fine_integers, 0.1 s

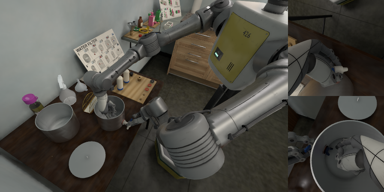R 627 14 77, -62 -30 -73, 39 68 -61, 0, tips 27 86 101, 30 120 130, 5 43 70, -11 40 63. L 557 93 43, 85 10 -52, 38 56 73, 13, tips 16 -36 134, 25 -67 135, 6 -64 135, -11 -47 60. Base. Camera 572 485 710, -13 -67 -73, -99 10 9
62740,1398,7736,-8121,-23744,7005,0,2732,8569,10138,3027,11979,13045,535,4347,7011,-1060,4028,6334,55700,9295,4342,9655,19737,6696,1339,1612,-3577,13406,2522,-6687,13474,604,-6385,13470,-1086,-4679,6036,0,0,0

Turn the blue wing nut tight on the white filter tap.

62763,1276,8515,-8147,-23748,7038,0,2768,8517,10189,3086,11904,13083,570,4315,6925,-1052,4020,6341,55851,9523,4365,8688,21679,2717,34,1513,-6278,12406,2297,-5067,12853,645,-5478,13032,-1085,-4685,6037,1,1,-1
